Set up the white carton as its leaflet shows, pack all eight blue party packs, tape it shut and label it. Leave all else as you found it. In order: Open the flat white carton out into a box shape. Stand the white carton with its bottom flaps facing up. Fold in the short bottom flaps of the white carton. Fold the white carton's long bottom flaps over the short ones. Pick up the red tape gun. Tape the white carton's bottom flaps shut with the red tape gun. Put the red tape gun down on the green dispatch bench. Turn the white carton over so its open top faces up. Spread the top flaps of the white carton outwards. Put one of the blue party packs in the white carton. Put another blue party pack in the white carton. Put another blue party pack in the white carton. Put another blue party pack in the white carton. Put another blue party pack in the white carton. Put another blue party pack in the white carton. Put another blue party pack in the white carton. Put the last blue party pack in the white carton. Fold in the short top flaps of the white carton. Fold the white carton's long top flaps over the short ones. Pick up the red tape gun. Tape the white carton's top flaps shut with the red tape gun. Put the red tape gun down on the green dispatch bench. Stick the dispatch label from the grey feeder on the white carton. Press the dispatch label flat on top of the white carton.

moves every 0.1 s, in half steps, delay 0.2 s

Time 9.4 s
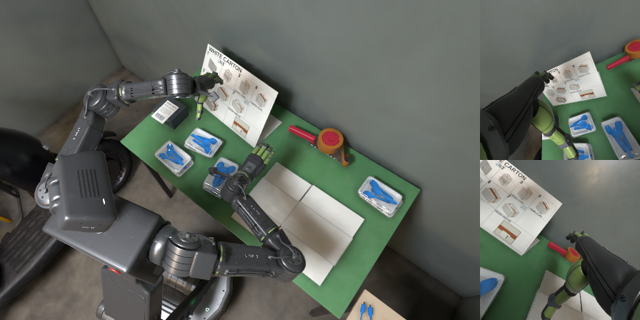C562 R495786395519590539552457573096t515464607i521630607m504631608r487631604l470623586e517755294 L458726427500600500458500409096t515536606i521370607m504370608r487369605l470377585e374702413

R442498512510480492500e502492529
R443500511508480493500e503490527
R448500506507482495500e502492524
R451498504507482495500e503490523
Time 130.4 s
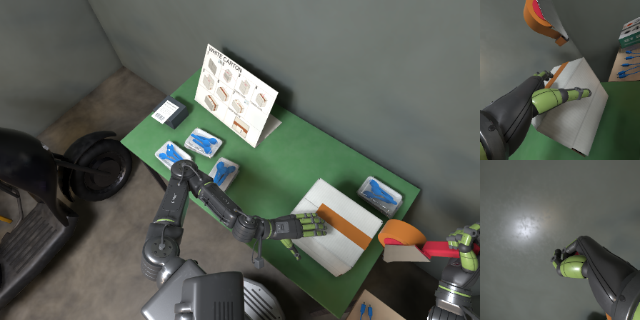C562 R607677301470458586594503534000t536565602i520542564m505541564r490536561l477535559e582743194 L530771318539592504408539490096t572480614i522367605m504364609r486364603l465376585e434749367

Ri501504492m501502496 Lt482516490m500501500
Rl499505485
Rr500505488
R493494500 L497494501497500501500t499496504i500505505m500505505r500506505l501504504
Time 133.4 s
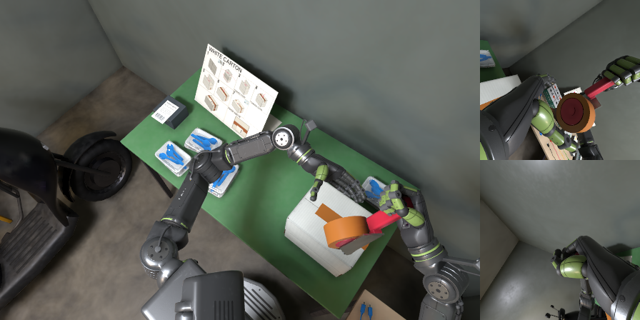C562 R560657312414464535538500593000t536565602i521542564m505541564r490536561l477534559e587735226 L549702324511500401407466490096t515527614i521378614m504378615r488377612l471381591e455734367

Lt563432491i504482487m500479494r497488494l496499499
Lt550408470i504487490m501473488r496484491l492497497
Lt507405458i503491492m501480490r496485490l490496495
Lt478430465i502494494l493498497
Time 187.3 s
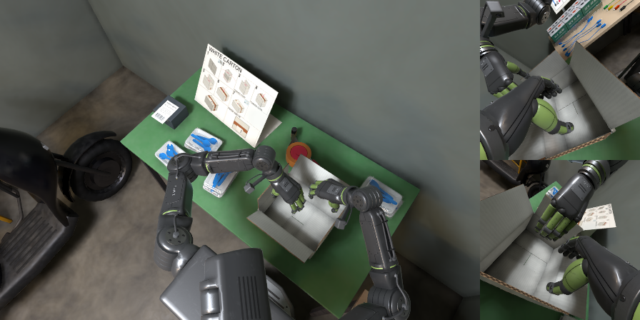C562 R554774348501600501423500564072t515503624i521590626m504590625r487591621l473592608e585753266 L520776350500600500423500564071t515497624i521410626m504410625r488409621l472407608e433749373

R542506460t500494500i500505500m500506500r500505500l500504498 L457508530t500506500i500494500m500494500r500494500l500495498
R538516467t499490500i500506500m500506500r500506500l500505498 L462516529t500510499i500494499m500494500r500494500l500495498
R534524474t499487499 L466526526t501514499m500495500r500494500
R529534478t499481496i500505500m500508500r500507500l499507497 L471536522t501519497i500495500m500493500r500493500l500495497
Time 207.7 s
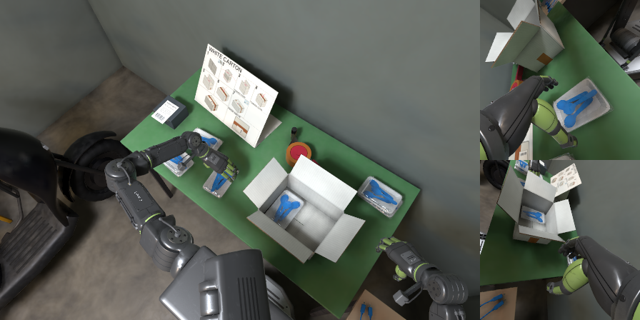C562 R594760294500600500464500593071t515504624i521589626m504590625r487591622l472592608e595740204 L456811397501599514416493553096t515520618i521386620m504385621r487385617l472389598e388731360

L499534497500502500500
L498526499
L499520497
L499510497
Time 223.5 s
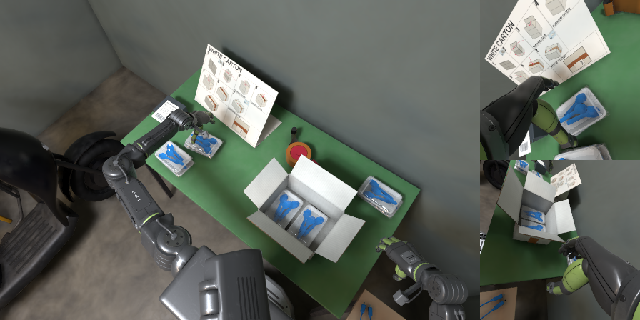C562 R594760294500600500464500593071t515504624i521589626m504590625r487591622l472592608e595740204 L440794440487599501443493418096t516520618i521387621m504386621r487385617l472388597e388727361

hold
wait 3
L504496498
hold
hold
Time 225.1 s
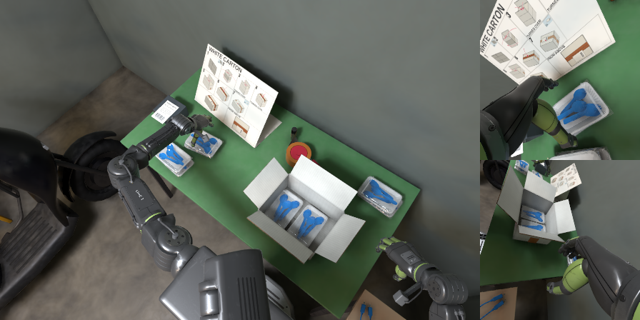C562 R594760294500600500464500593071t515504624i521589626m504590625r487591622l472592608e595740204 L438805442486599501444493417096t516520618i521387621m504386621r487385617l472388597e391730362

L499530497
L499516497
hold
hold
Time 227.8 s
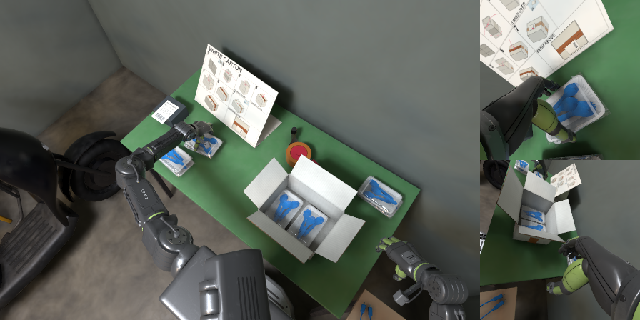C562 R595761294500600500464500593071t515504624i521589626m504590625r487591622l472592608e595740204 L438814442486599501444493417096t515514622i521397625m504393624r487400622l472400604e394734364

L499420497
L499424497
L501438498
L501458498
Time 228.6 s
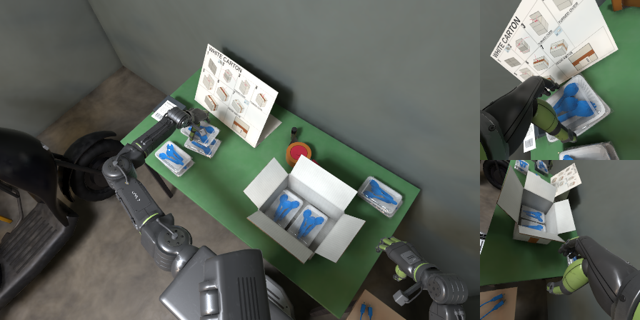C562 R595761294500600500464500593071t515504624i521589626m504590625r487591622l472592608e595740204 L437792442486599501444493417096t516514622i521397625m504393624r487400622l472400604e388727361

L516490484498506499500
L534478466497516498500
L553466450495526497500
L565458436492532498500
L575452428492538498500
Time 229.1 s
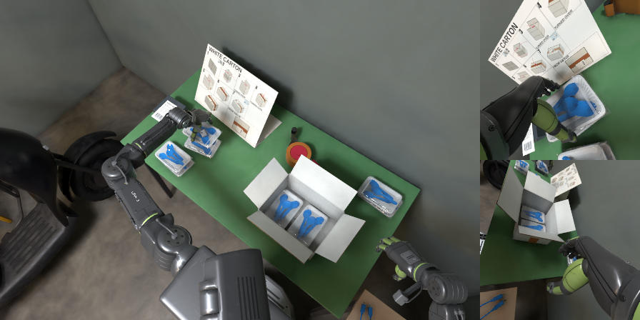C562 R594760295500600500464500593071t515504624i521589626m504590625r487591622l472592608e595740204 L441790439487599501440493420096t516514622i521397625m504393624r487400622l472400604e387727360

L581448425492542498500t500497501i499507502
L582448423492542498500e512494512
L583450421494542499500e517494515
L583452421495544497500e522496518
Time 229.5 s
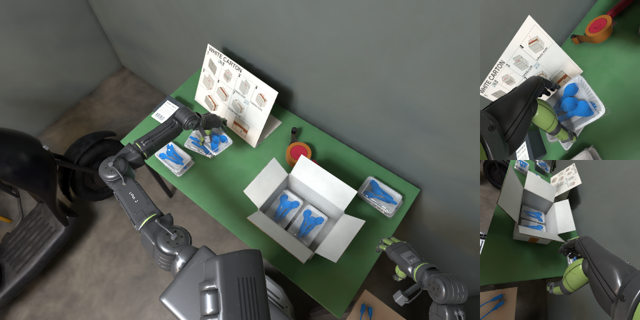C562 R594760294500600500464500593071t515504624i521589626m504590625r487591622l472592608e595740204 L456781425488599499421490440096t515514622i521397625m504393624r487400622l472400604e387725360

L584456419495546497500
L584462419497546498500
L586468416498546499500
L587476414500546500500
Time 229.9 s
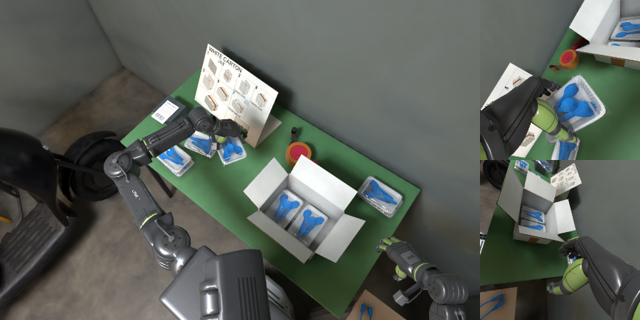C562 R595760294500600500464500593071t515504624i521589626m504590625r487591622l472592608e595740204 L474771408489599499405489469096t516515622i521398625m504393624r487400622l472400604e392724364

L587484414501546498500
L587494414503548499500e565506531
L586500416503548499500
L587502414503548499500
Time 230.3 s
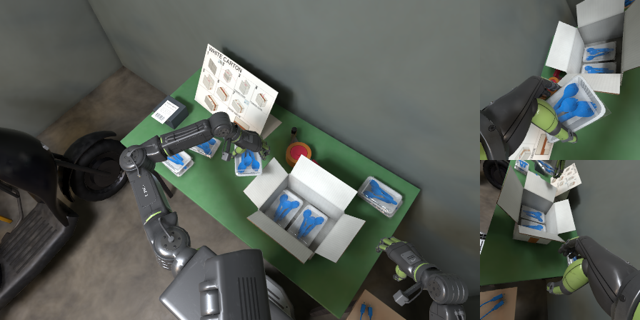C562 R595761294500600500464500593071t515504624i521589626m504590625r487591622l472592608e595740204 L493766390490599503401489503096t516515622i521398625m504393624r487400622l472400604e403727370

L587502414505546499500t499496500
L585504413507546500500
L582508416507546500500
L569522429505540499500e588510505
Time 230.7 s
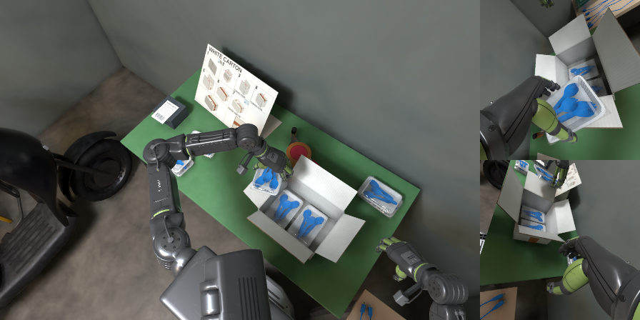C562 R595761294500600500464500593071t515504624i521589626m504590625r487591622l472592608e595740204 L512767373492599510408489538096t516515622i521398625m504393624r487400622l472400604e421729377

L552540447505530499500
L526552471503516499500
L505560491
L496574500
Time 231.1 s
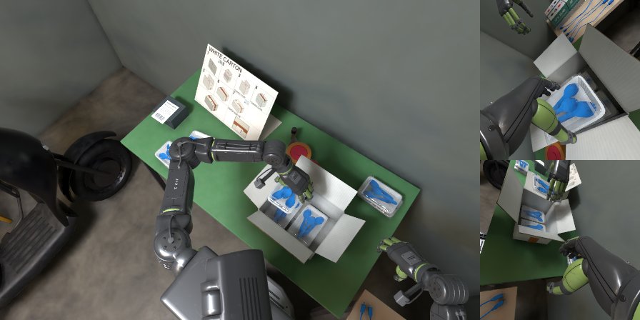C562 R595761294500600500464500593071t515504624i521589626m504590625r487591622l472592608e595740204 L529773357496598517424486564096t515515621i521398625m504393624r487400622l472400604e441733378

L496590500501500498500
L497598501
L498594499
L498576499e501530491
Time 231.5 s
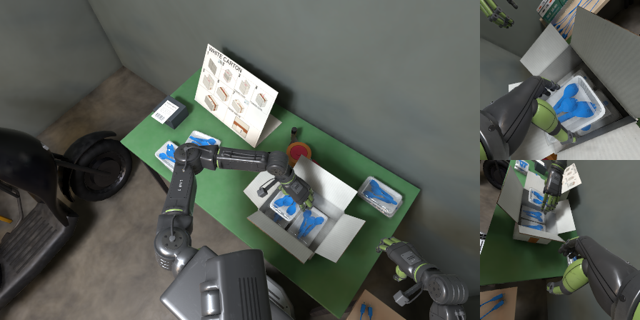C562 R595761294500600500464500593071t515504624i521589626m504590625r487591622l472592608e595740204 L529788356496598517424486564096t515515621i521398625m504393624r487400622l472400604e440739376

L497558498
L496540500
L496530500
L497526501
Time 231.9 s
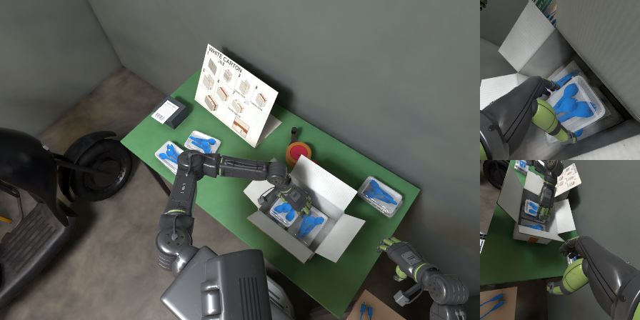C562 R595761294500600500464500593071t515504624i521589626m504590625r487591622l472592608e595740204 L529805356496598517424486564096t515515621i521398625m504393624r487400622l472400604e440747374

L498524499t500497501i500504501l501501501
L498514499t500499500i500501500l500500501
Li500501500
Lt500499500l499500499
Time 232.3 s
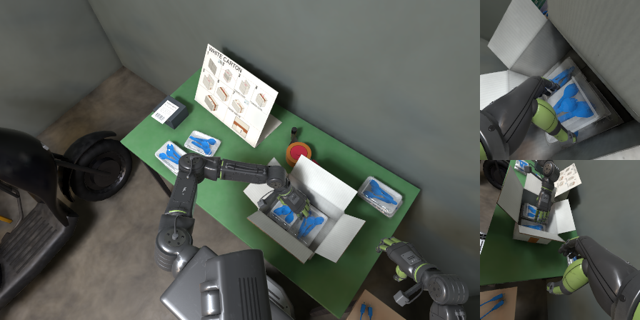C562 R595761294500600500464500593071t515504624i521589626m504590625r487591622l472592608e595740204 L529812356496598517424486564096t515515621i521398625m504393624r487400622l472400604e440750373

Ll500501500
Ll500501500
Lt500497501l500498499
Lt500496502
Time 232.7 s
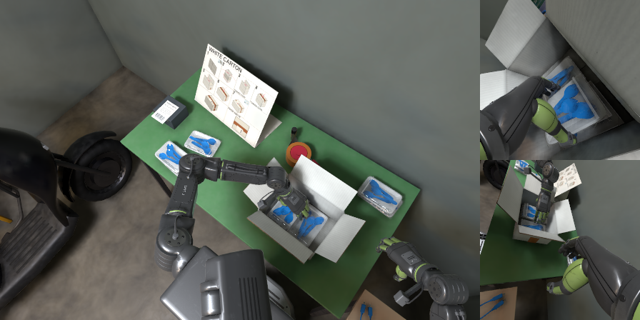C562 R595761294500600500464500593071t515504624i521589626m504590625r487591622l472592608e595740204 L529812356496598517424486564096t514518620i521399626m504393624r487400622l472404606e441750373

L498498499502500501500t501499501i500498500m500498500r500494500l499491496
L499494497507500508500t501495502i500499500m500499500r500499500l500496498
L504490493513502517500t501491502i500502500m500501500
L507488492515500518500t500493501i500504501m500501500
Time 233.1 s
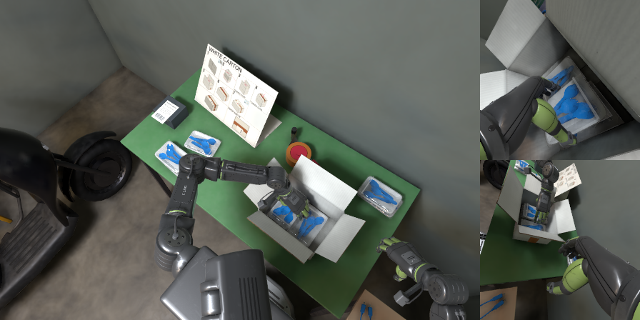C562 R595761294500600500464500593071t515504624i521589626m504590625r487591622l472592608e595740204 L529812356496598518424486564096t514518620i521399626m504393624r487399622l472402606e441750373

L506490494513500514500t499495502i500507502m500503501r500502500l499500500
L498494499508500510500t499497501i500508502m500502501
L490498506
L486498508t500493502m500502501r500502500l500499500
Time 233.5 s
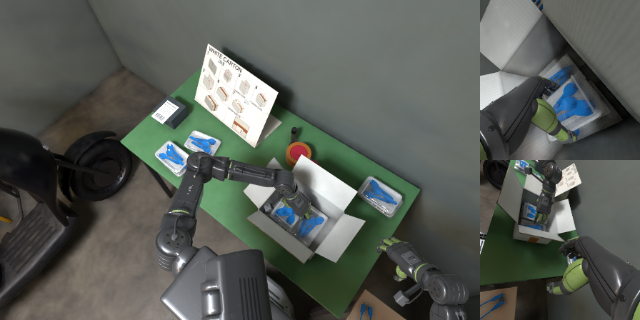C562 R595761294500600500464500593071t515504624i521589626m504590625r487591622l472592608e595740204 L530811356485595527427471562096t515514621i521397625m504393624r487399622l473401605e448747373

L485498510
L490498506
hold
hold
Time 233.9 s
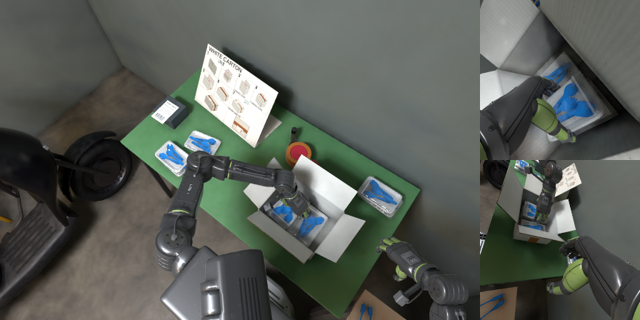C562 R595761294500600500464500593071t515504624i521589626m504590625r487591622l472592608e595740204 L528810357483594528428469562096t514514622i521400626m504396625r487401622l472401605e447747374

Li499507501r500502500
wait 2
L496498502
L495500501
hold
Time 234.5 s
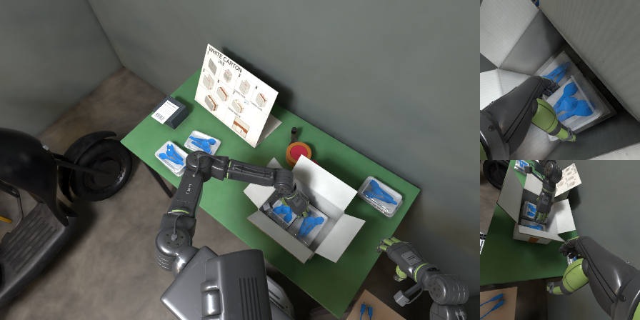C562 R595761294500600500464500593071t515504624i521589626m504590625r487591622l472592608e595740204 L528811357483594528428469562096t515513622i521400625m504396626r487400621l472401605e447747374

hold
Lt499496501i500507502r501503501
hold
L498498499496500495500
L501502498489500487500
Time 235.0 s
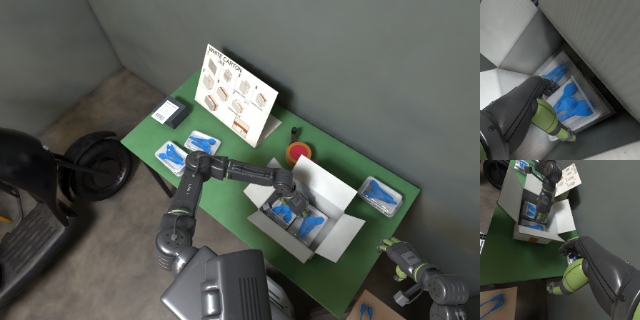C562 R595761294500600500464500593071t515504624i521589626m504590625r487591622l472592608e595740204 L527811358483594528428469562096t515513622i521400625m504396626r487401622l472401605e447747374

L501506498485500482500r500501500l500501500
L498506499485500482500
L498504499489500487500t499497501i500503501
Lt501500500i500501500r500501500l500499500
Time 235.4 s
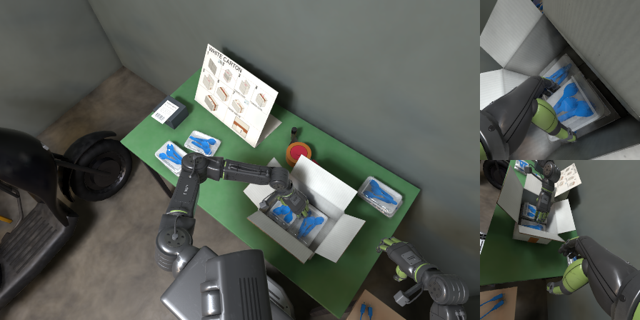C562 R595761294500600500464500593071t515504624i521589626m504590625r487591622l472592608e595740204 L528812357492598520425481564096t515514622i521400626m504396626r488401622l472402605e443749373

Lt500502500i500498500m500498500r500498500l500498499
Lt500503499i500496499m500495499r500495500l500496498
Lt500505497i500493497m500493497r500490499l500496497
L498498499t500502499i500494497m500497499l500494497
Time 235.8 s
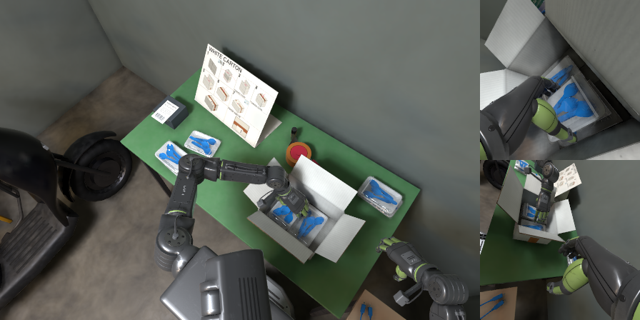C562 R595761294500600500464500593071t515504624i521589626m504590625r487591622l472592608e595740204 L528812357496598517425486564096t515516621i521398625m504396626r488400622l472401605e440750373

Lt500499500i500493497
Lt501496502i500495498
Ll499496498
Li500497499
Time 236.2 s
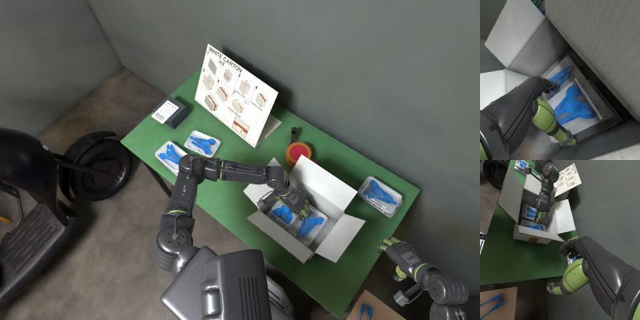C562 R595761294500600500464500593071t515504624i521589626m504590625r487591622l472592608e595740204 L529812357496598517425486564096t515518620i521394624m504391624r488391621l472397603e440750373

Lt500498501
Lt499499500i500498499l500498498
hold
hold
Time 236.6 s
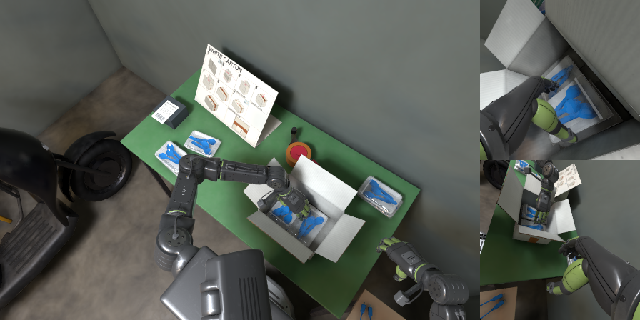C562 R595761294500600500464500593071t515504624i521589626m504590625r487591622l472592608e595740204 L529812357496598517425486564096t516515622i521392623m504392624r488391621l472395602e440750373

L499496497504500505500t500499500i500501500r500501500l499498499
L503492495511500513500i500501500
L507488492514500515500t500496502i500504502m500506501r500506501l499503502e544478505
L504490493514500515500r500505501e542478504
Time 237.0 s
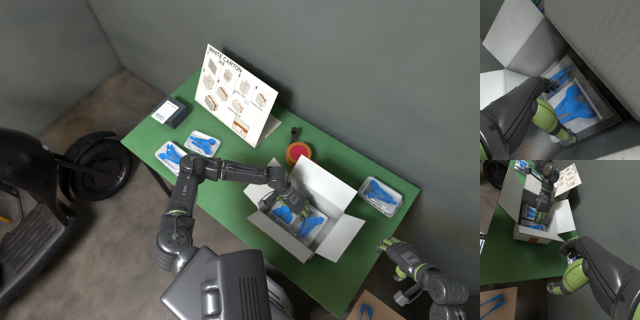C562 R595761294500600500464500593071t515504624i521589626m504590625r487591622l472592608e595740204 L529812357493598519425482564096t515514622i521393623m504392624r488391621l472395602e441750373

L500492496512500512500t500498500i500499499m500501500e528490500
L495496501t500494502i500502501m500501501r500504500l501503501e510498499
L489498507t500497501i500502501m500505500r500504500l501503502
L484500512t500493501i500509501m500505500r500505500
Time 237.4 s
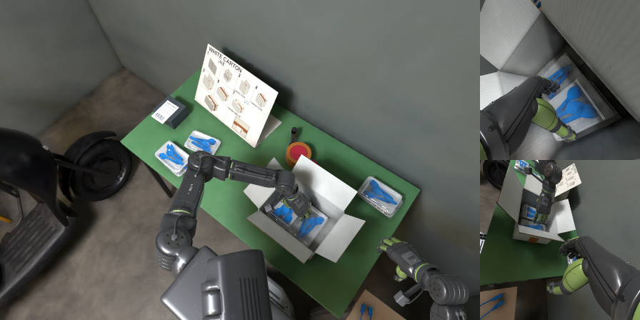C562 R595761294500600500464500593071t515504624i521589626m504590625r487591622l472592608e595740204 L530811356484594528428469562096t515511623i521395624m504396625r488397622l472398604e449746374

L486500508t500498501i500503501m500504500
Lt500497500i500503500m499500500
Lt500496501i500501500m500502500
Lt500498500m500502500
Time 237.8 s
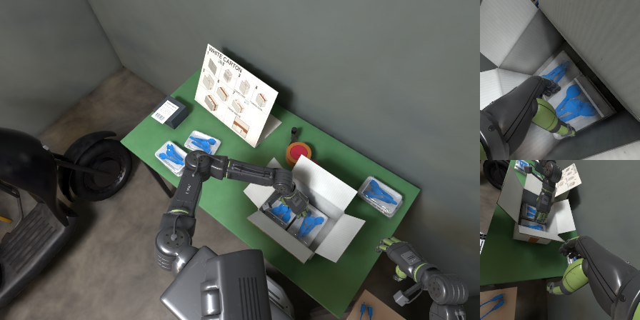C562 R595761294500600500464500593071t515504624i521589626m504590625r487591622l472592608e595740204 L527811358484595528427469562091t515506625i521400626m504400625r488402622l472401605e447746374

Lt500497500
L498488499t499500500
L498470499t500495501i500503501m500502500
L501454498t500502500i500501500m500501500
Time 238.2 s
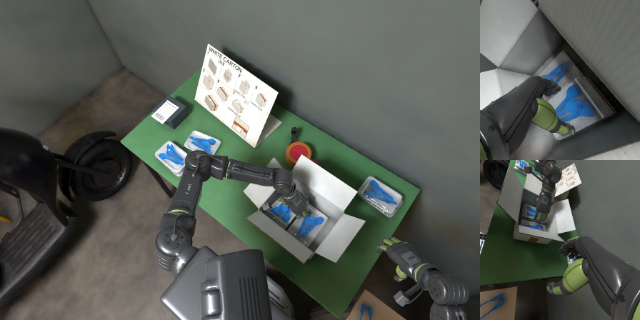C562 R595761294500600500464500593071t515504624i521589626m504590625r487591622l472592608e595740204 L527811358484595528428469562085t515502625i521402626m504402625r488402622l473401605e446746374

L501444498t500502499
L499434497i500499499
L498420499
L498412499
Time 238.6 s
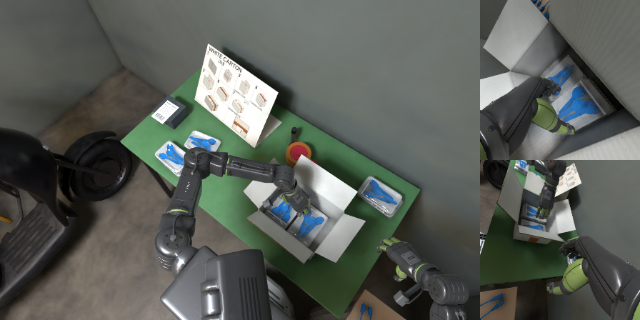C562 R595761294500600500464500593071t515504624i521589626m504590625r487591622l472592608e595740204 L528801357484594529428469562084t515503625i521404626m504403625r488402622l472401605e447743375

L498410499e507456508
L498422499e508458507
L497442501499500502500
L488462509497494501500t500510498i500490498m500488498r500490499l499492495
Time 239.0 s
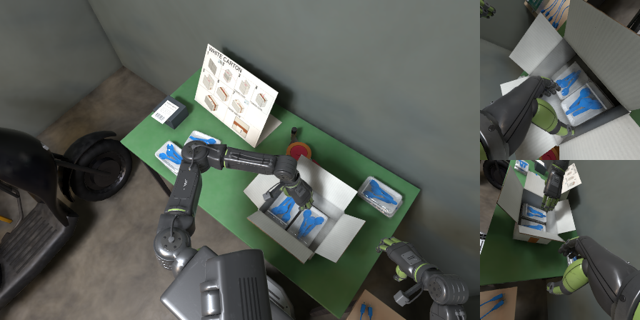C562 R595761294500600500464500593071t515504624i521589626m504590625r487591622l472592608e595740204 L528783357484594529428469562086t515504624i521403625m504403625r488402622l472401605e447735377

L472476523498486499500t500516494i500483494m500482495r500483495l499487492
L447480543498474499500
L427476562498464499500m500492497
L413472574497456498500
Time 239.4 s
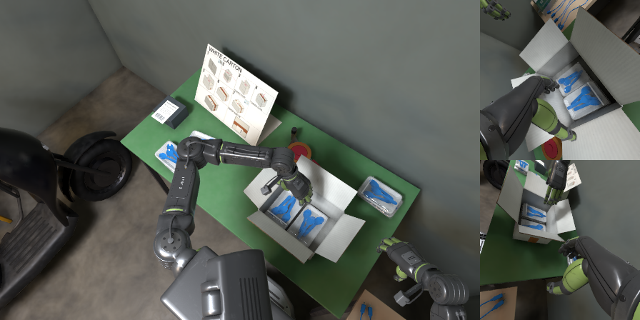C562 R595761294500600500464500593071t515504624i521589626m504590625r487591622l472592608e595740204 L524775360482595526424470557096t515515621i521391622m504390623r488390619l472392600e445730378

L407472580497454498500
L403474582498452496500
L403478582499452497500e402478477
L403488582500450496500
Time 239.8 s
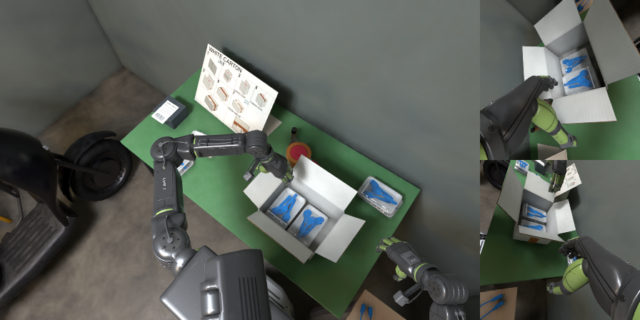C562 R595761294500600500464500593071t515504624i521589626m504590625r487591622l472592608e595740204 L506770376476596517409472530096t515520618i521386619m504386621r488385617l471389597e424728377

L406498586501450494500
L407514587501450494500
L408530585503452495500
L412542583503454495500
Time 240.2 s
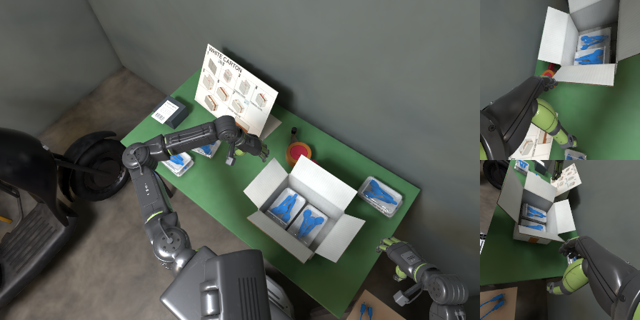C562 R595760294500600500464500593071t515504624i521589626m504590625r487591622l472592608e595740204 L485768394476597508403476494096t515520618i521386619m504386621r488385617l471389597e404725371

L416550581505454496500
L419554580506454494500
L419556580506456494500
L419554580507456495500
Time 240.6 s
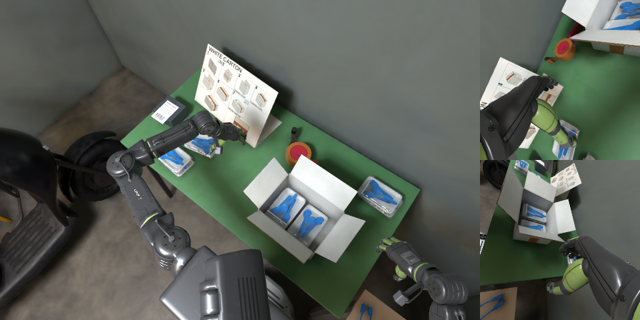C562 R595761294500600500464500593071t515504624i521589626m504590625r487591622l472592608e595740204 L467778412478598502410481460096t515520618i521386619m504386621r488385617l471389597e392725364

L419554580508456493500
L421552576510458494500
L425550572510462494500
L440542560509468496500
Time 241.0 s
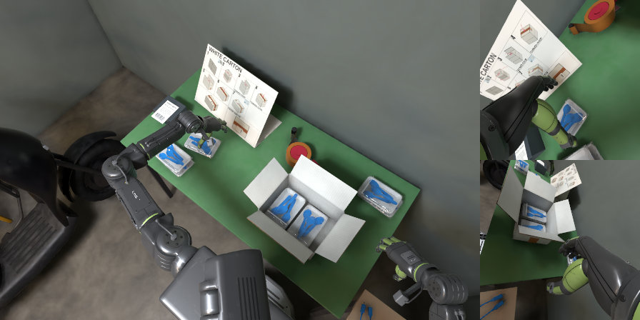C562 R595760294500600500464500593071t515504624i521589626m504590625r487591622l472592608e595740204 L449791430483599499428487432096t515520618i521386619m504386621r488385617l471389597e388726361

L457530542506476497500
L474516524504486498500e508498507
L490506508503494499500e503494502
hold
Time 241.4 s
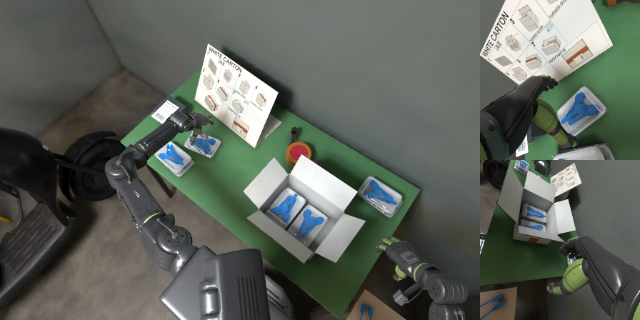C562 R594760294500600500464500593071t515504624i521589626m504590625r487591622l472592608e595740204 L438799442486599500444492418096t515520618i521386619m504386621r488385617l471389597e389729362

hold
hold
hold
hold
L502496497
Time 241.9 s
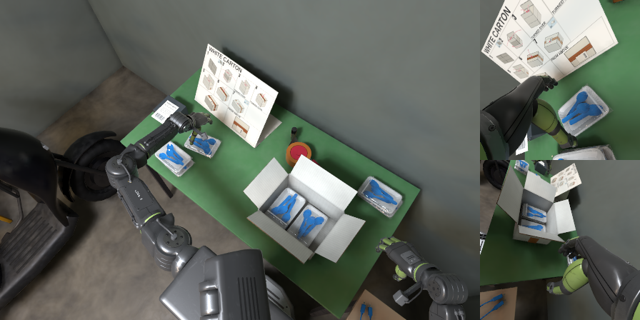C562 R594761294500600500464500593071t515504624i521589626m504590625r487591622l472592608e595740204 L437800443486599501445493417096t515520618i521386619m504386621r488385617l471389597e390728362

hold
L502496497
hold
hold
L495522501500494500500
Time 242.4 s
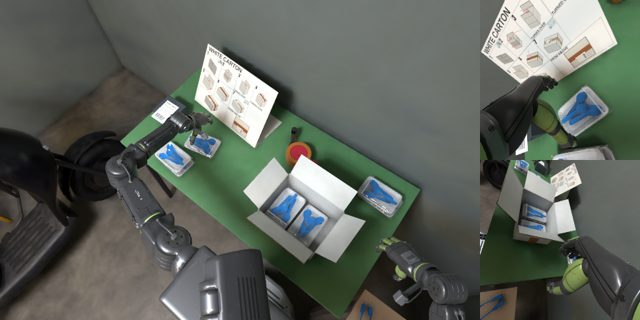C562 R594761294500600500464500593071t515504624i521589626m504590625r487591622l472592608e595740204 L437800442486599501445493417096t515520618i521386619m504386621r488385617l471389597e390728362

L489548503500488500500
L487566502500486500500
L489570503500486500500
L495564501
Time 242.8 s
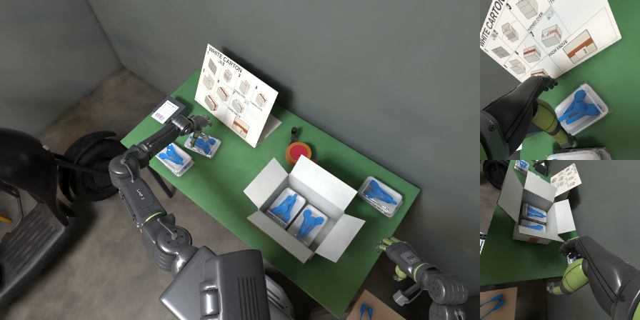C562 R594760294500600500464500593071t515504624i521589626m504590625r487591622l472592608e595740204 L436807443486599500450493414096t515520618i521386619m504386621r488385617l471389597e391730363

L497550501
L497536498
L499524497
L499510497
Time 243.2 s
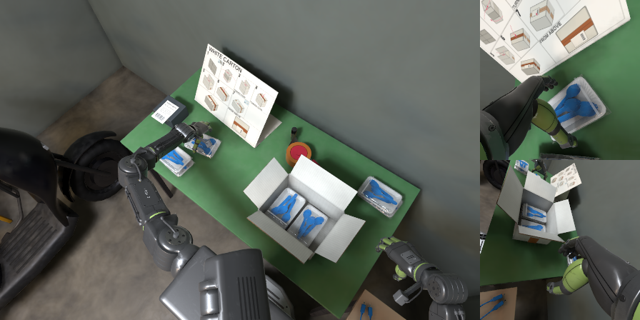C562 R594760294500600500464500593071t515504624i521589626m504590625r487591622l472592608e595740204 L435820444486599499454493412096t515520618i521386619m504386621r488385617l471389597e395735365

hold
hold
Lt500497503i500504503m500505503r500504503l500505504
hold
Lt500495503i500505503m500505503r500505503
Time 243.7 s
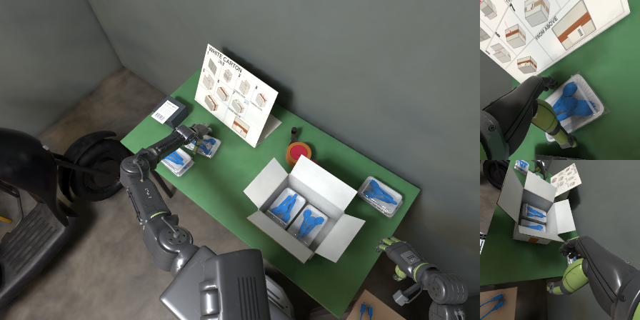C562 R594760294500600500464500593071t515504624i521589626m504590625r487591622l472592608e595740204 L435823443486599499454493412096t515520618i521386619m504386621r488385617l471389597e396736365

Lt500495501i500504501m500502500r500504502
Lt500491503i500506502m500503501r500508502l501505503
Lt500489503i500510503m500510502r500511502l501509505
Lt500492503m500511502r500511501l501509505
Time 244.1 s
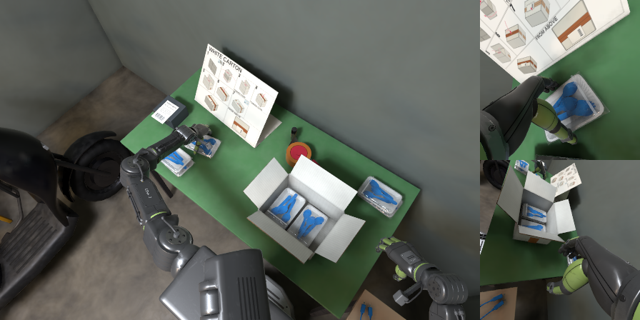C562 R594761294500600500464500593071t515504624i521589626m504590625r487591622l472592608e595740204 L435822443486599499454493412096t515515622i521391623m504391624r488390620l471394601e396736365

Lt500505498i500496499m500511501r500508500l500507504
Lt500499500i500496499m500499500r500501500l500498499
Lt499493502i500498499m500498500r500498500
Lt499488503i500503500
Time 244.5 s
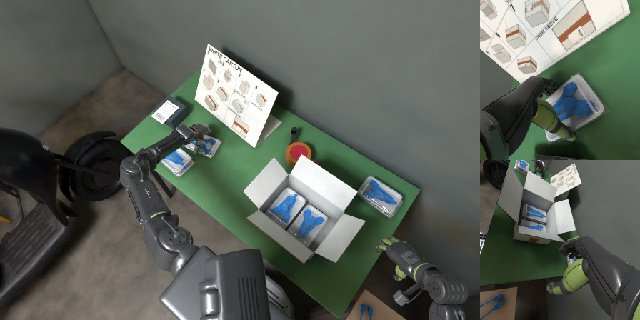C562 R595760294500600500464500593071t515504624i521589626m504590625r487591622l472592608e595740204 L435822443486599499454493412096t515513622i521397624m504399625r488400621l472403606e396736365

Lt500492502i500503501m500502500r500502500l500499500
Lt500493502i500503501m500508500r500504501l500501501
Lt500492503i500505503l500503502
Lt500491503i500506503m500508501r500504501l500503501
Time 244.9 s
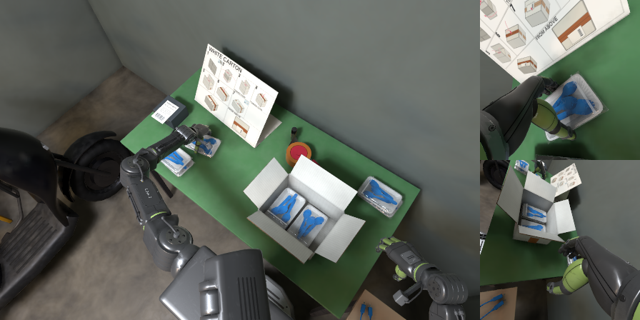C562 R594760294500600500464500593071t515504624i521589626m504590625r487591622l472592608e595740204 L435822443486599499454493412096t515510623i521395623m504396625r487397621l472399604e396736365

Lt500489503i500504502r500502500
Lm500505500
Lm500504500
hold
